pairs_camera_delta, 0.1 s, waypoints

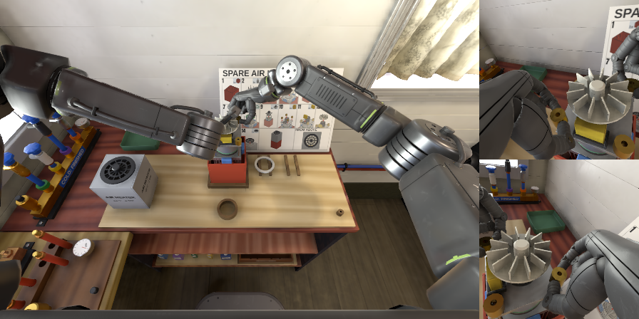R -7 -110 596, -32 81 50, -73 -54 42, 6, tips 15 25 91, 15 51 92, 5 37 53, -8 34 48, -18 34 44. L -71 -56 556, 33 27 90, 72 55 -43, 6, tips 15 -26 91, 15 -51 92, 6 -38 53, -9 -36 47, -18 -35 43. Base. Head 0 53. Camera 1431, 0 -60 -80

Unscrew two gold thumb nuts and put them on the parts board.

R: position x=+19 y=-2 z=+2 rotation rx=-0.1 ry=+4.1 rz=+5.4 grip=-6 thumb thumb_x=+0 thumb_y=+10 thumb_z=-5 index index_x=+2 index_y=-9 index_z=-5 middle middle_x=+0 middle_y=+0 middle_z=-1 ring ring_x=+0 ring_y=+0 ring_z=+0 little little_x=+0 little_y=+0 little_z=+0 | L: position x=-11 y=+9 z=-7 rotation rx=+0.4 ry=+4.1 rz=+5.4 grip=-6 thumb thumb_x=+0 thumb_y=-10 thumb_z=-5 index index_x=+2 index_y=+11 index_z=-6 middle middle_x=+0 middle_y=+0 middle_z=+0 ring ring_x=+0 ring_y=+0 ring_z=+0 little little_x=+1 little_y=+1 little_z=+0 | base forward=+0 left=+1 turn_left=+0.0 | head pan=+0.5 tilt=-0.1
